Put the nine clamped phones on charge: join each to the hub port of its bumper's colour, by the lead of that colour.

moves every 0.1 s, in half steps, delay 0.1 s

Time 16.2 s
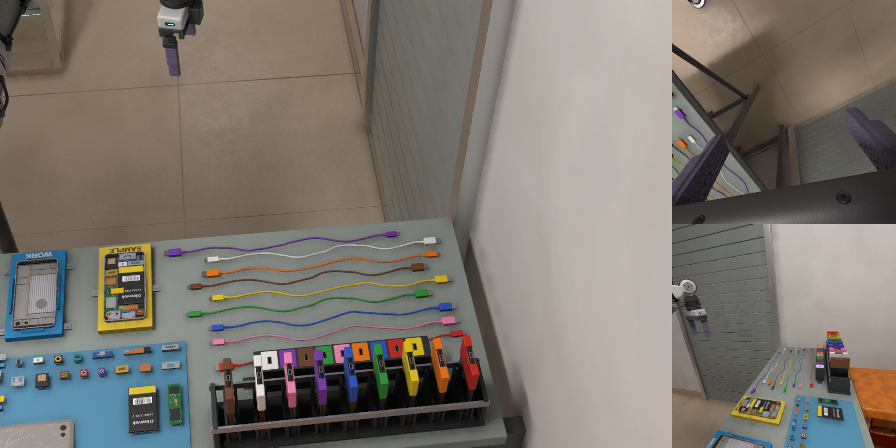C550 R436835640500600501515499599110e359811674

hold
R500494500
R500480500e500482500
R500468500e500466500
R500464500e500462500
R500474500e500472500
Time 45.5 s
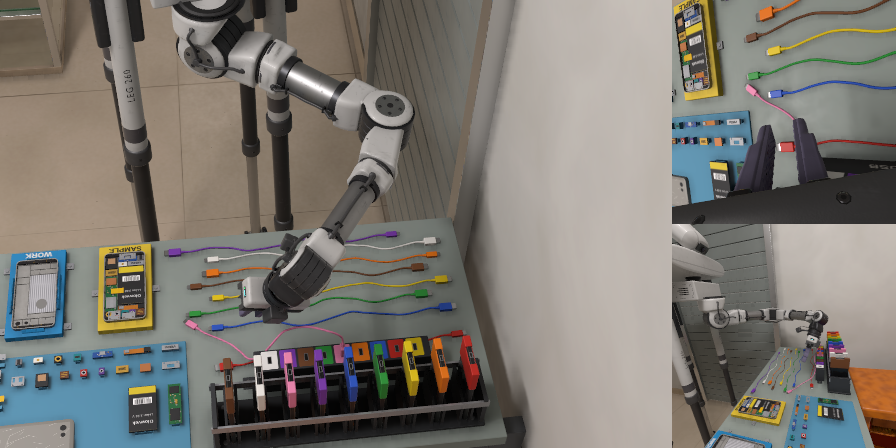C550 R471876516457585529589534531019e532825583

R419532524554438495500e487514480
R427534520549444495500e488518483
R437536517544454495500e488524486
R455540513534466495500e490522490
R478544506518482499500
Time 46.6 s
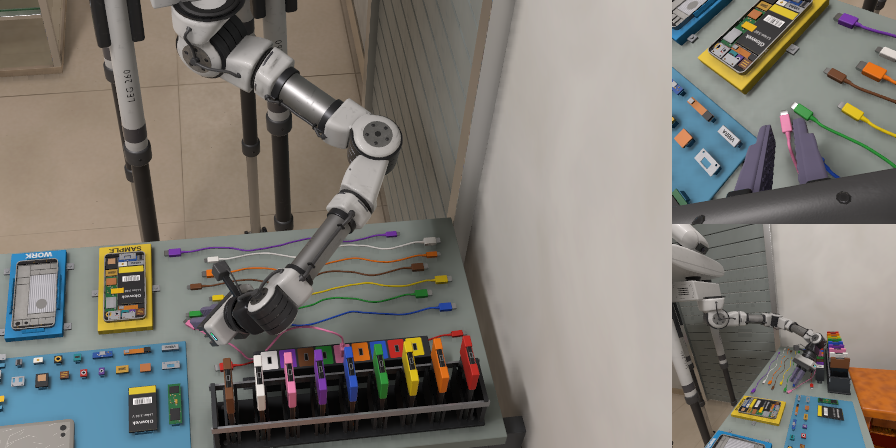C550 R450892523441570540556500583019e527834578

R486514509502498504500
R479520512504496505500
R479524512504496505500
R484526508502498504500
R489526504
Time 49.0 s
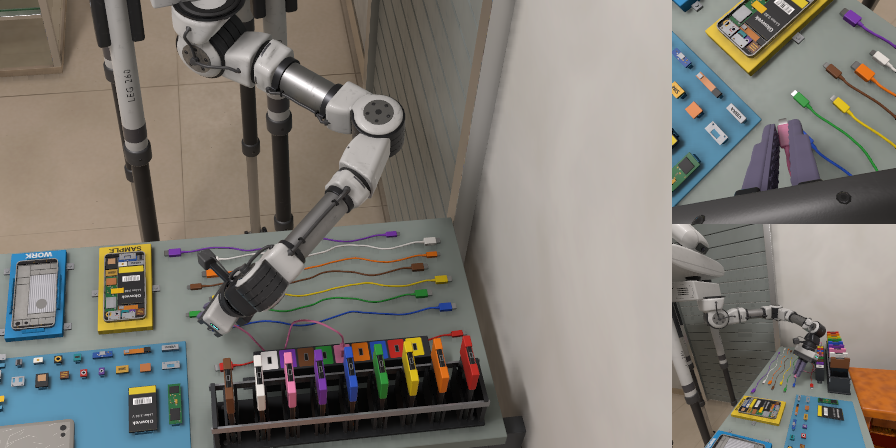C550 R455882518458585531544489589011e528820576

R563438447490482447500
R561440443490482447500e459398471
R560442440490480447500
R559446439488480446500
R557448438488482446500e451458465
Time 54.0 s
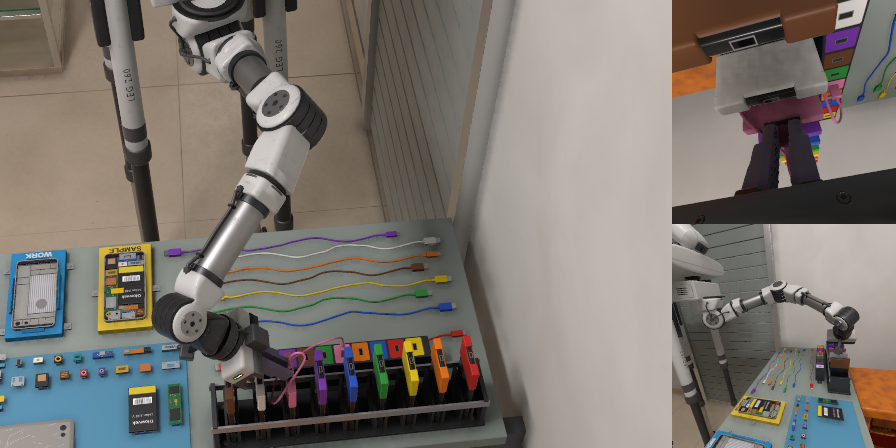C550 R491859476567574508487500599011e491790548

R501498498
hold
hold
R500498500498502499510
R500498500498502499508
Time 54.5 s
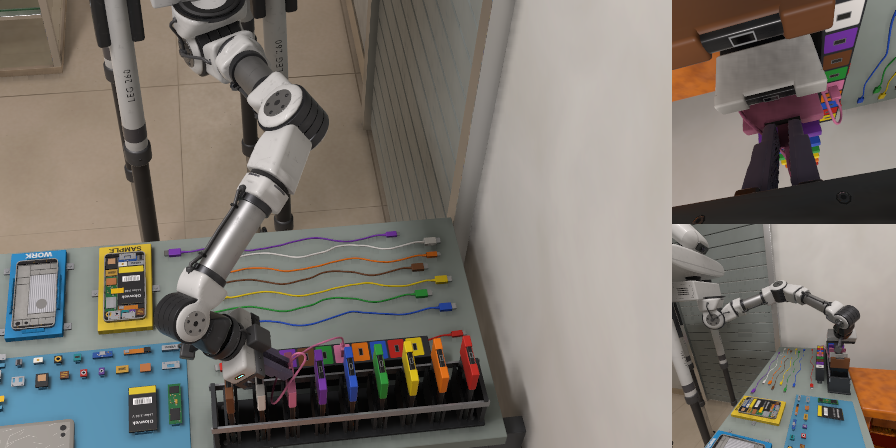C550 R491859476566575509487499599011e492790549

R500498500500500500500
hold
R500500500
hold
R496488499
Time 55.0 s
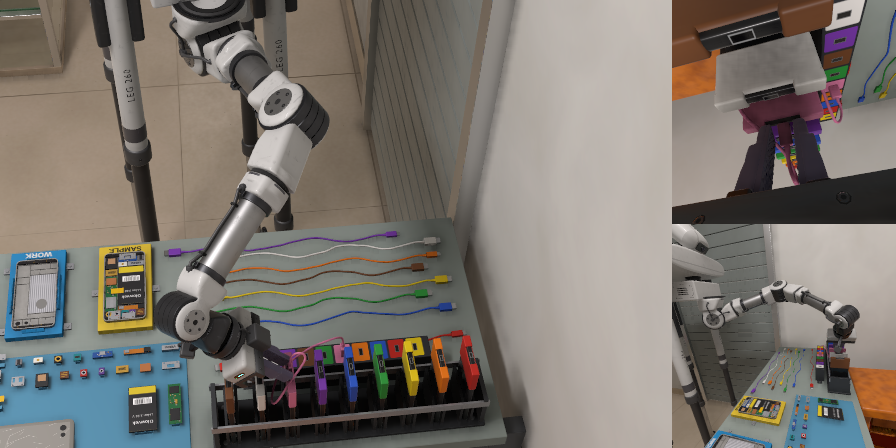C550 R491858476566575508488500599019e492789549

R484462498
R470444503498502506500
R460438513494502515500e509454524
R460464533488504529504e540458543
R463506552483506542500e591498562
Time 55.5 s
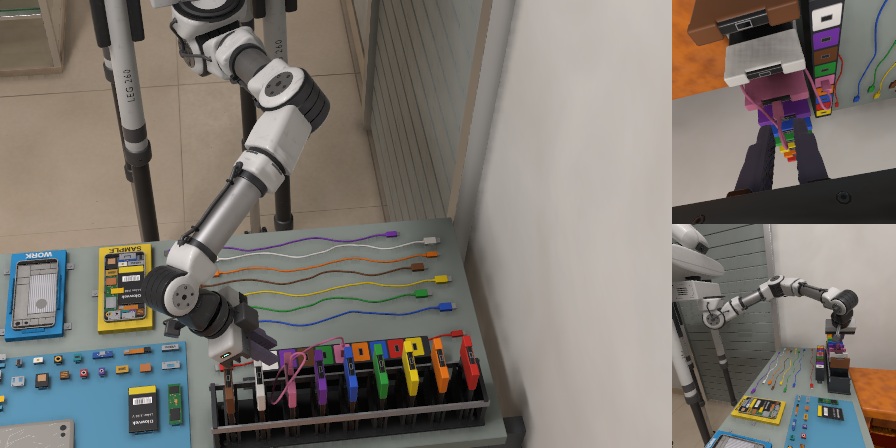C550 R484847478560580505489502599019e492783551

R466540565483506550500e621548569
R463554569487506550500e614562574
R457564570491504548500e591560569
R455576566495500546500e572568557
R455588553501498546500e558578546
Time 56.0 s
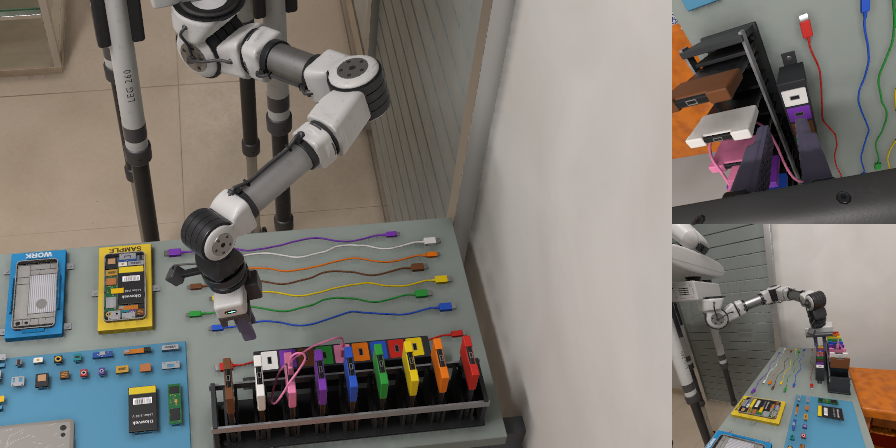C550 R474860496520598492492510599023e518791569

R454594538505494544500
R456592525507492538500
R464584515506492532500
R474572508505494524500e507562508
R488558503
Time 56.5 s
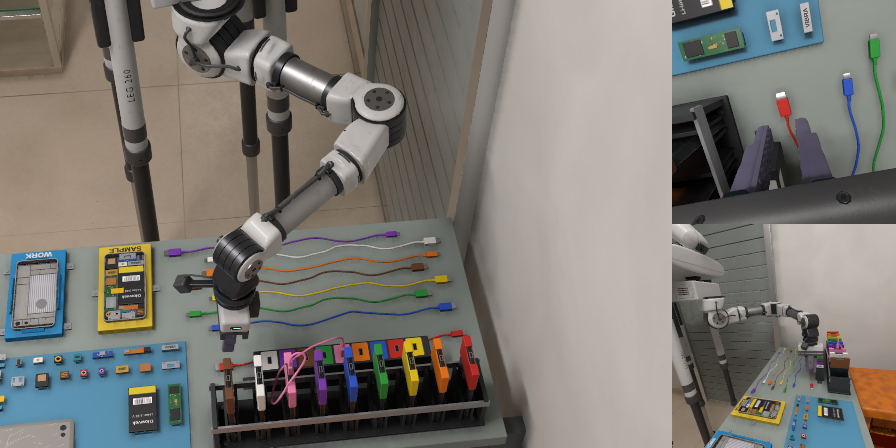C550 R463884504486599496484501599023e528814576

R496538499500500503500
R498518499
R500504500
hold
hold
R498510499500498500500
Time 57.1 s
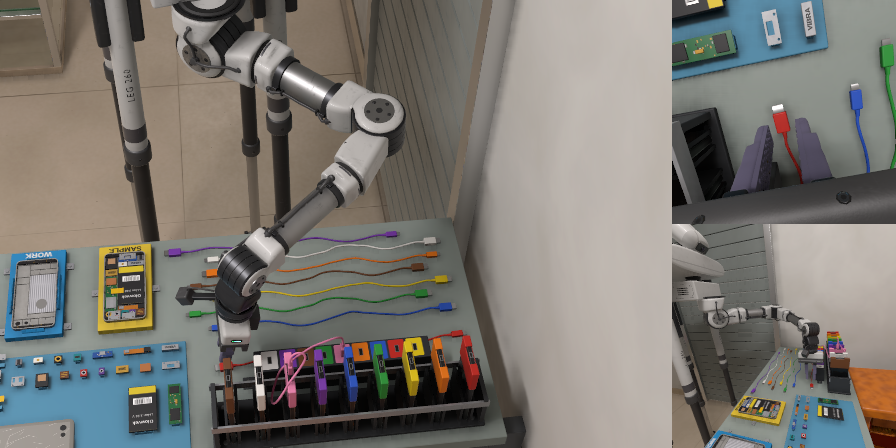C550 R462891504483598497484500599023e528820576

R498522496
R496530495
R496534495
R498532496500498500500
R497526498
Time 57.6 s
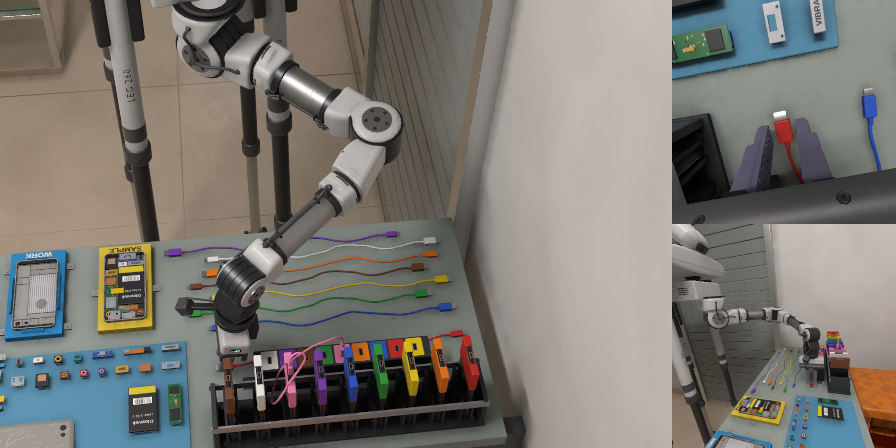C550 R462898503483598497483500598023e527823575

R498520499
R500514500
R501508498e500500500
R500502500500498500495e502496501
R499502504500484500500e505496506
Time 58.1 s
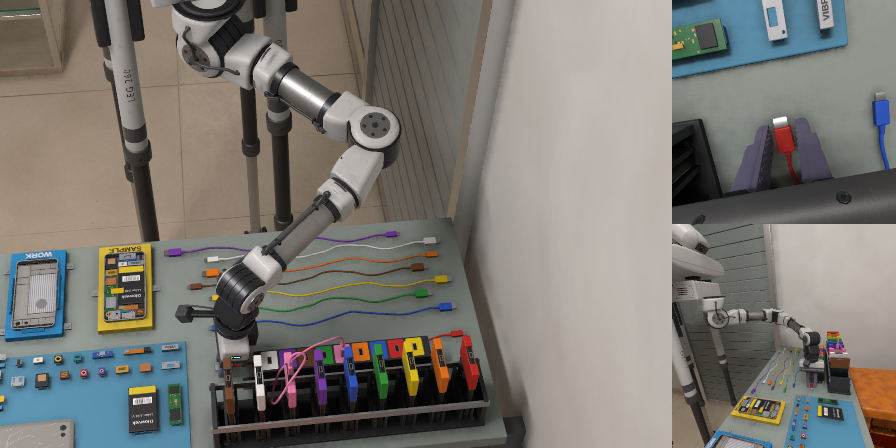C550 R461902503483598497482500598023e526826574

R500502510500470500500
R500502513502464501500
R500502513503464500500
R498502513503464500500e507496510
R499502512500464503500e509496514
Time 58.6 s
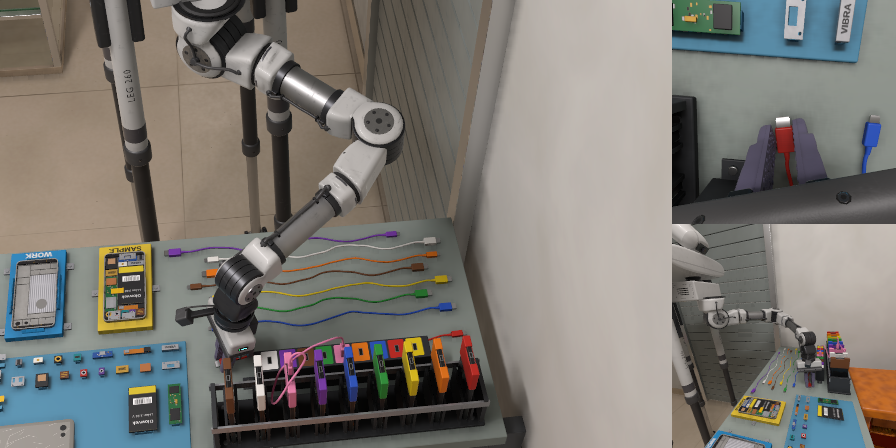C550 R461902505485598492455500589018e528826577

R501500508492478514500
R502500504485492524500
R500498500480498530500
R500498500479500532500
R500496500478500529500e515548569
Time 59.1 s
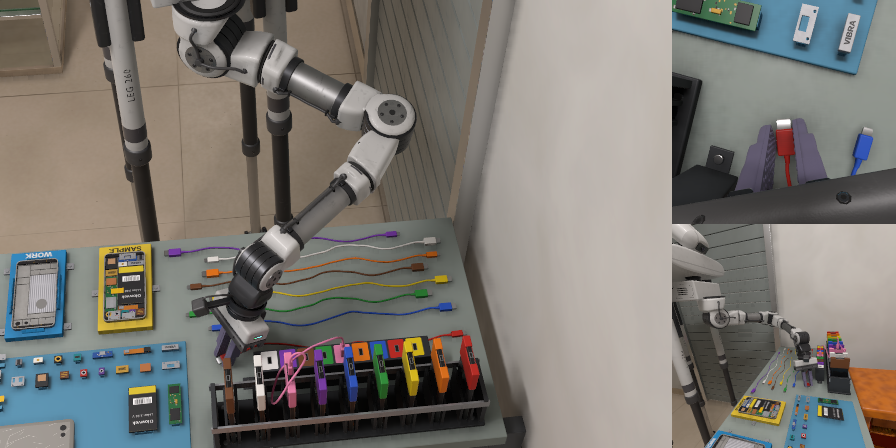C550 R461902507468592478443500582018e533832589

R500496500478500529500
R503496500479500532500
R503496500479500532500
R503496500478500529500
R503496500478500529500e483562560
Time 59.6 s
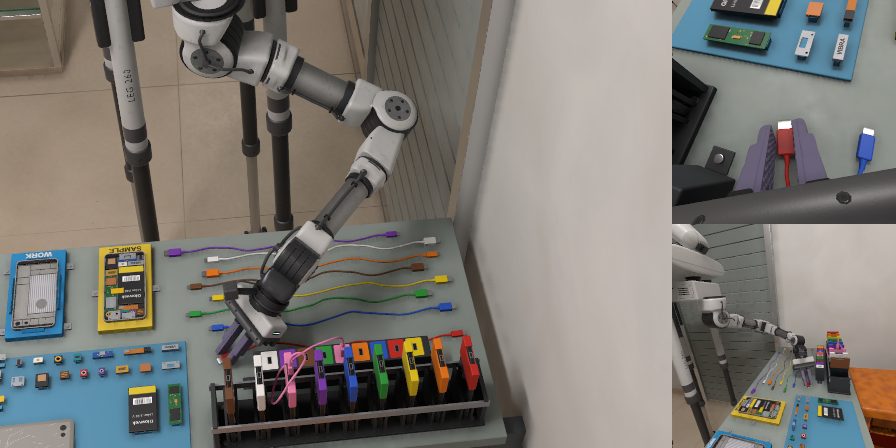C550 R462901507444574462444500583018e535847608

R503496500478500529500
R503496500481500528500
R503500500488500519500
R501504498495500506500
R500504500
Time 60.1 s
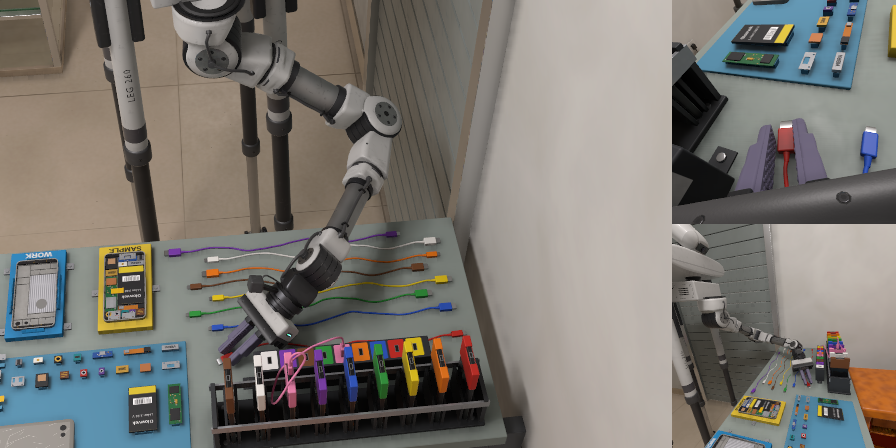C550 R462901507430553452444500583018e529864622

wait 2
R500500500500500500491
R500500500500500500491
R500500500500500500491
hold
R500500500500500500492
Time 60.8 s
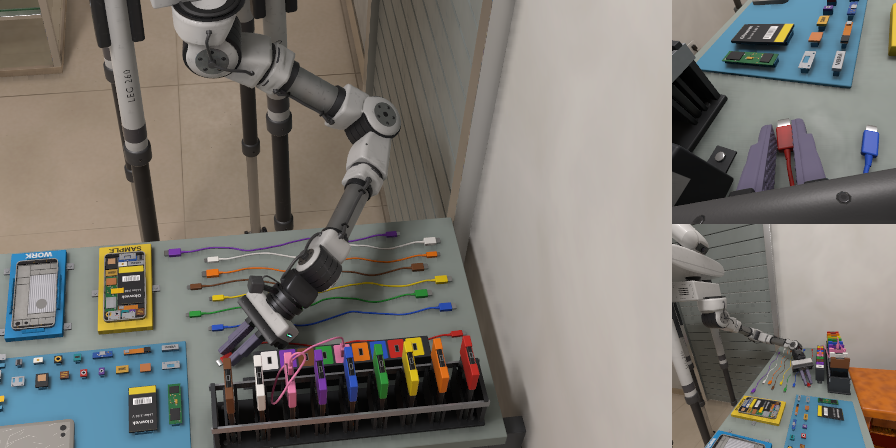C550 R462901507430553452444500583015e529864622

R500500500500500500493
R500500500500500500493
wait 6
R500472500
R500440500e520466497
R499414502e528452493
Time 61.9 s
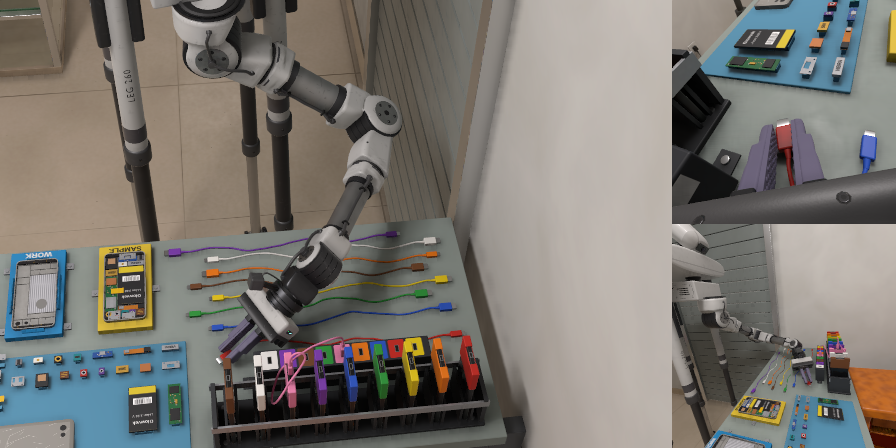C550 R462897507430553452444500583015e529864622

R500398503501500498500e528446493
R503390512502500494500e531432496
R508390523502500487500e534414501
R515404544506502472500
R526420562510502460500
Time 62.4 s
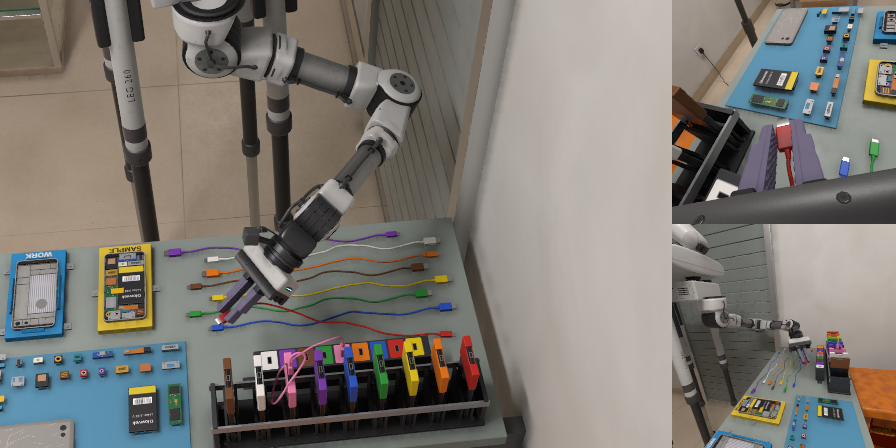C550 R463869511435559453443503582015e538846621

R539436572512502451500
R551448571513504450500
R566458565515504451500e500384533
R582466557515504454500e492396537
R595472547514502455500e486412535
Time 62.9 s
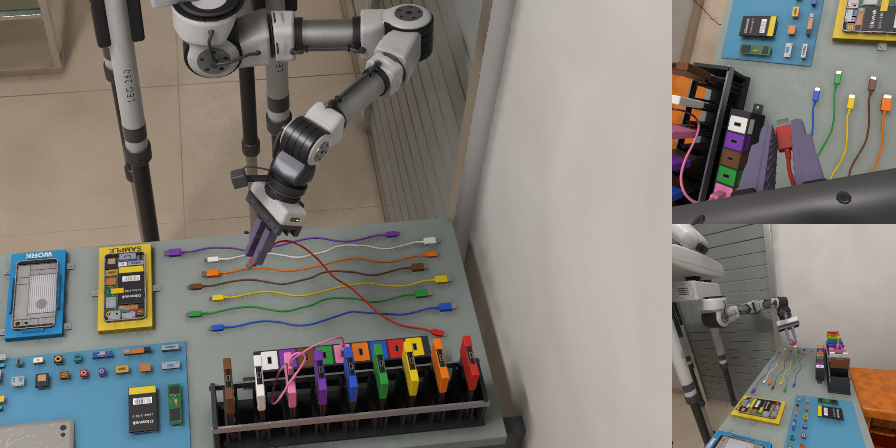C550 R477853529467587462450519585015e543812628

R602478534513502457500e486428532
R609484522513504460500e486440522
R613490510513504460500e487448510
R612498497513504460500e489454494
R610504483511504458500e489458474
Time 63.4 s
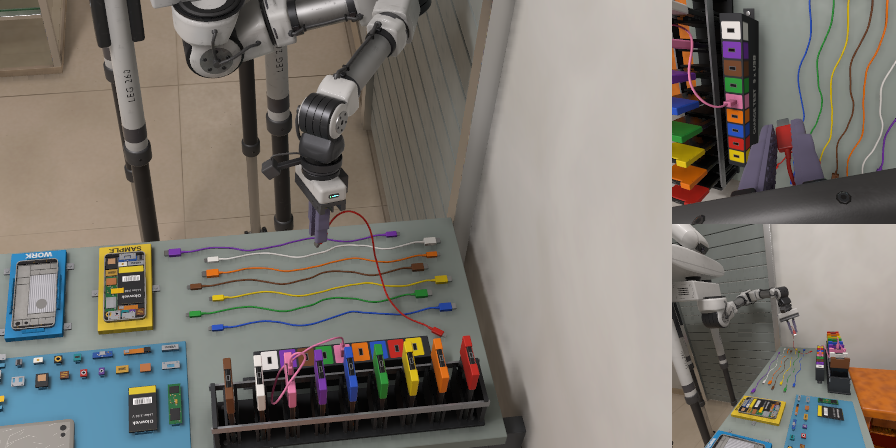C550 R506847535503596473462526589015e539793635

R603514463513506457500e499484444
R592526444515508456500e506506416
R575538424517508460500
R559546412519510462500
R546556407518510466500
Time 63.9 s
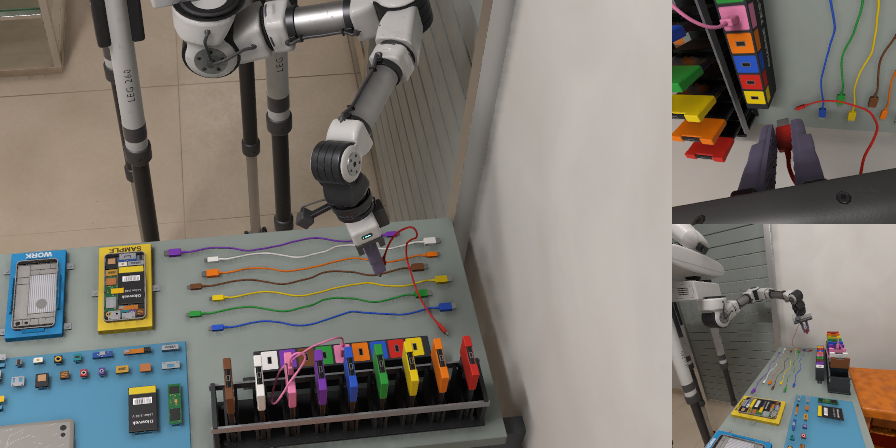C550 R531853521538591485478525594015e538789619

R533566410516508472500e477524378
R519574434513506480500e480532404
R507576460507504488500e489540439
R500570483e499540472
R499556494500502500500e501530486
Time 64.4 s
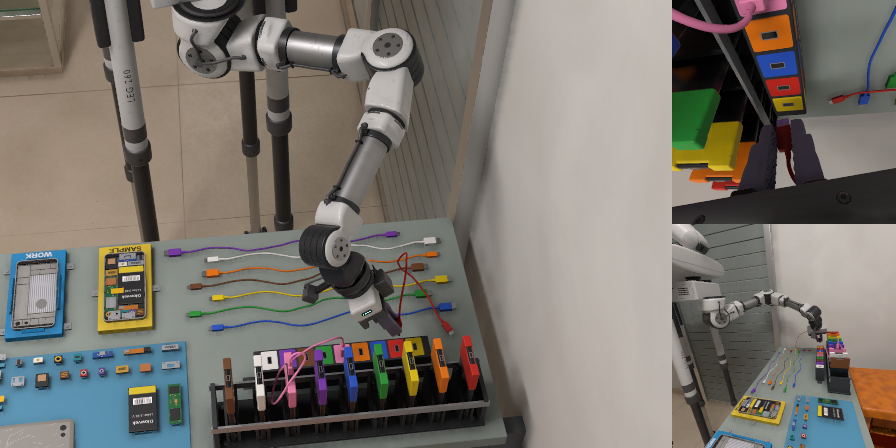C550 R537870504555583493487517598015e533796591

R498532499
R497512500
hold
hold
hold
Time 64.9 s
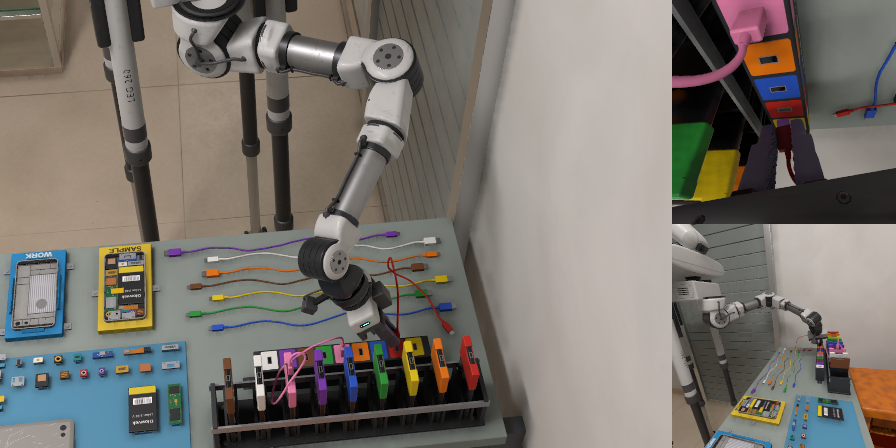C550 R537876504554584492488517598015e534800589

hold
R503508502502500501500
R505514504503500500500
R506514502
R503510500
R500510500
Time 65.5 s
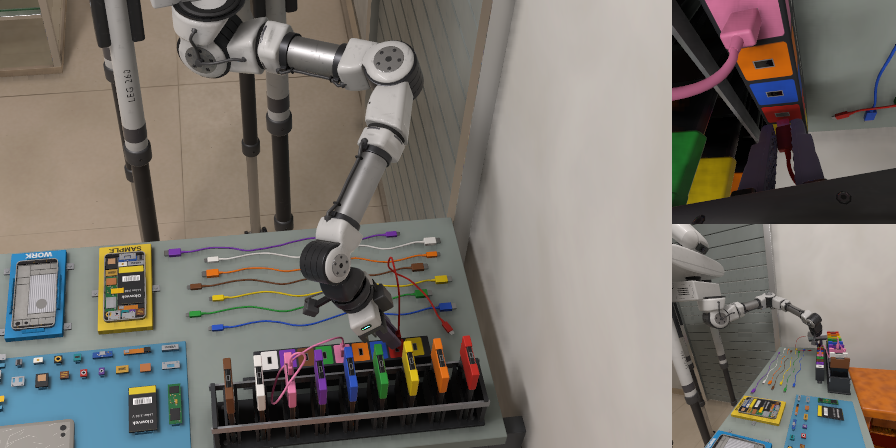C550 R538879504555584493488516598015e534801589

R499510502
R500510500
R498514499
R498516499
R498518499
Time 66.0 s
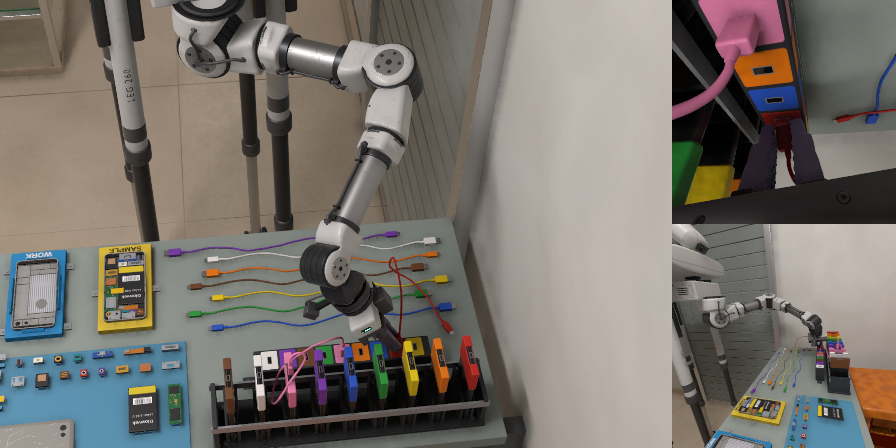C550 R538880504555583493488516598015e534803589

hold
R500516500502500504500
hold
hold
R500508500
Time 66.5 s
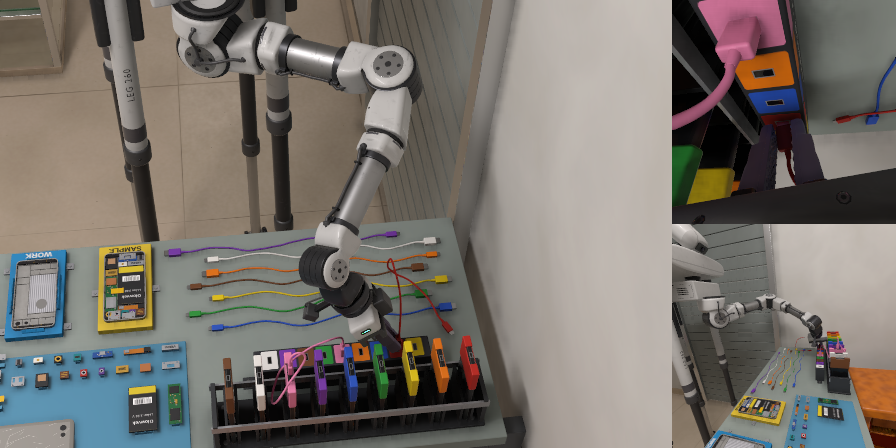C550 R538881504555583493488516598015e534803588

R500504500500500503510
R500502500500500503508
hold
hold
R500500500500500503500e500494503
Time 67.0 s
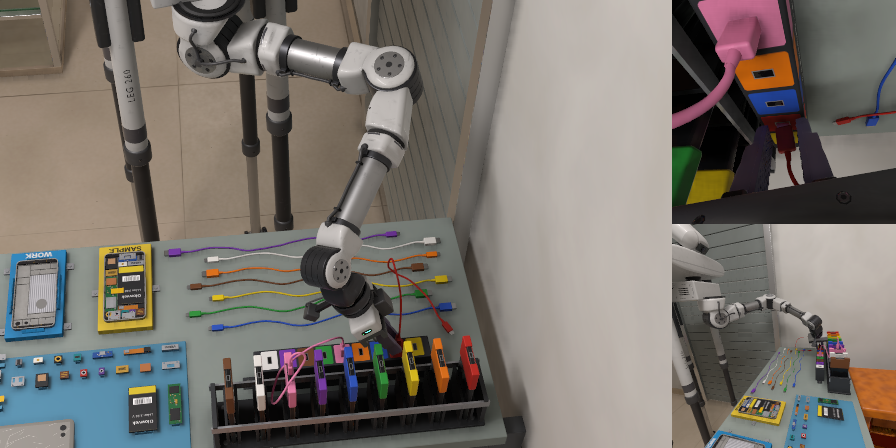C550 R538881504554584494488515598023e534803589

R500498500498502516500e507496518
R500494500495506529500
R503494500493506535500
R503494500496506535500
R503494500501504536500
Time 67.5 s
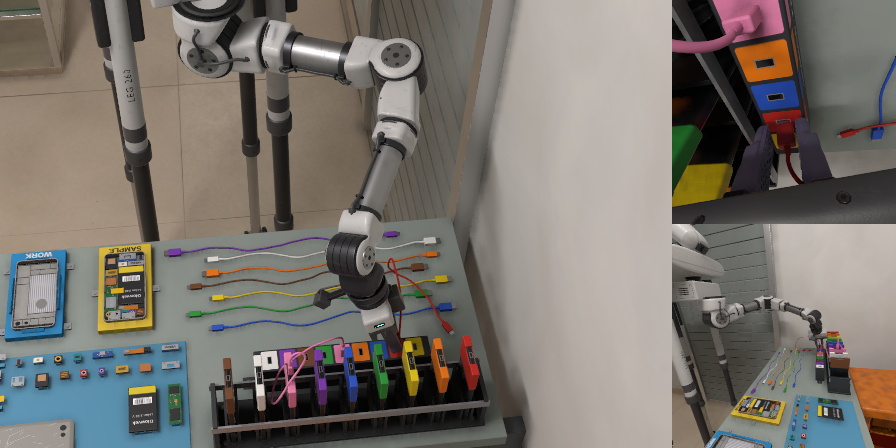C550 R538880504535593490488515598023e537804595

R501494498505504534500
R503498500507504530500e501516498
R502498497508502529500
R501498498512502524500
R501498498512502517500
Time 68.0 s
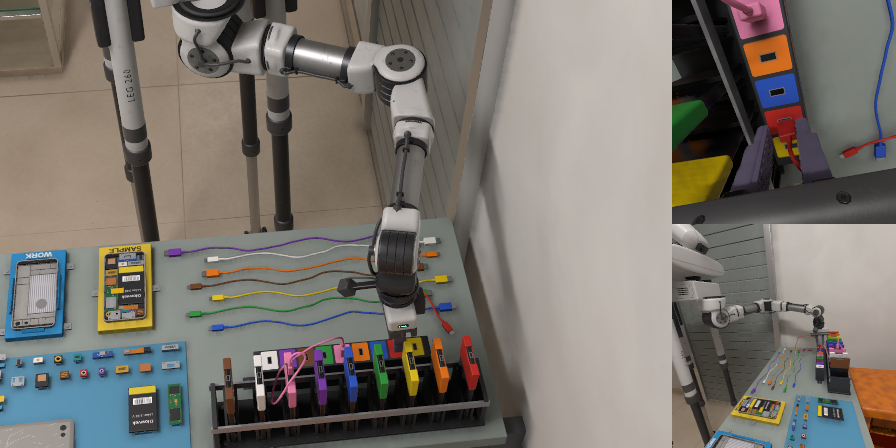C550 R538879504506600495487505599023e538810597

R501498498508500509500
hold
R500500500
R500500500498500499477
hold
